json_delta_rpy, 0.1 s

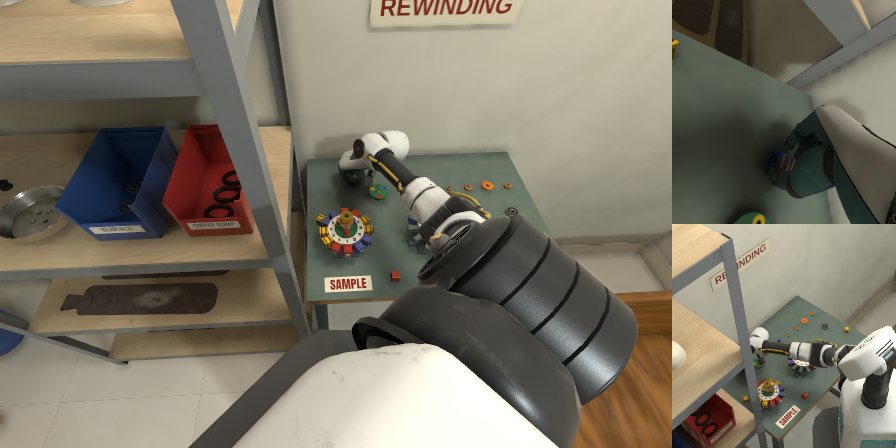R 465 -549 821, 6 -17 -98, 95 32 0, 8, tips 15 29 125, 15 62 126, 6 43 74, -10 41 66, -21 40 59. Base. Head -45 55. Camera 42 -56 1528, 40 -40 -82, -71 -71 0

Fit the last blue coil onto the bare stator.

{"arm": {"position": {"x": -0.3, "y": -0.5, "z": 3.2}, "rotation": {"roll": 0.0, "pitch": 0.0, "yaw": -0.2}, "grip": 0.00, "thumb": {"thumb_x": 0.1, "thumb_y": 4.0, "thumb_z": -1.6}, "index": {"index_x": 0.6, "index_y": -3.5, "index_z": -1.5}}}
